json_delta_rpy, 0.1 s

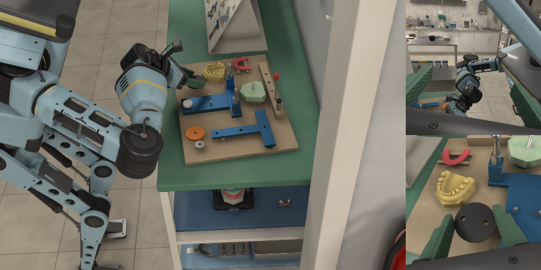R 464 -21 60, 68 36 -64, 47 -88 0, 54. L 372 193 448, -14 -99 -7, -97 15 -18, 110. Camera 514 -1193 990, -3 71 -70, 100 -3 -6

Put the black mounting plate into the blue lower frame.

{"right": {"position": {"x": 9.9, "y": -16.2, "z": 1.0}, "rotation": {"roll": 0.0, "pitch": 0.0, "yaw": -0.3}, "grip": 0.40}, "left": {"position": {"x": 0.0, "y": 0.1, "z": 0.0}}}
